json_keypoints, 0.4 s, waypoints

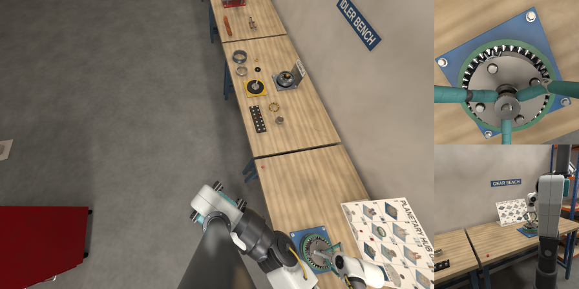R 175 -573 73, 0 0 -100, -99 15 0, 28, tips 0 -19 166, 17 11 167, -19 11 167. Base. Camera 18 21 1122, 29 22 -93, 60 -80 -1
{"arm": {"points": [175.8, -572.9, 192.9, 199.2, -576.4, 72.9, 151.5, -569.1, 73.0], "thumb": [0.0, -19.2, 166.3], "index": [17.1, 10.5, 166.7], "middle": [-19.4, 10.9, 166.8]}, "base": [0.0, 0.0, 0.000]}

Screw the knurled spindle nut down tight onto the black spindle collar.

{"arm": {"points": [175.1, -572.9, 193.9, 186.0, -586.2, 73.9, 164.5, -560.5, 73.8], "thumb": [0.0, -10.2, 161.4], "index": [7.1, 4.6, 161.7], "middle": [-7.4, 4.3, 160.7]}, "base": [0.1, -0.1, 0.000]}
